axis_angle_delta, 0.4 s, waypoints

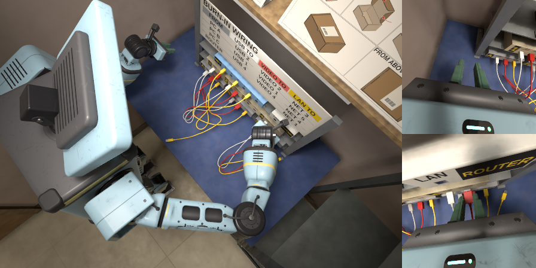R 592 -341 138, 49 0 -87, 1 -100 0, 19. L 512 244 186, 72 0 -70, -1 -100 -1, 24. Base. Camera 162 -379 1166, 19 21 -96, 76 -65 0

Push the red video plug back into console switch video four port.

right position: 1.5 0.1 -0.1; rotation: 0.07 -0.99 -0.14 0.5; gripper: 0.0
left position: 0.1 0.0 -0.1; rotation: -0.07 1.00 -0.03 0.1
base: 0.0 0.0 0.0
